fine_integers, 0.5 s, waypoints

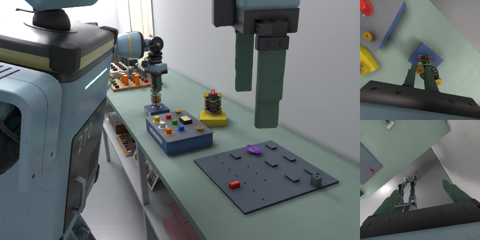R 397 -313 442, 0 0 -100, 0 -100 0, 110. L 175 770 147, 0 -1 -100, -76 65 -1, 20. Base. Camera 325 -639 547, -3 93 -37, 100 2 -4
39727,-31252,44155,-31413,-5,-8,11000,17461,77019,14685,-13053,28559,-114,2022,0,0,0

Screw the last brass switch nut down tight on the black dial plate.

39749,-31237,44132,-31417,-5,4,11000,17480,77025,14659,-13517,28346,-116,3522,-5,-2,-2
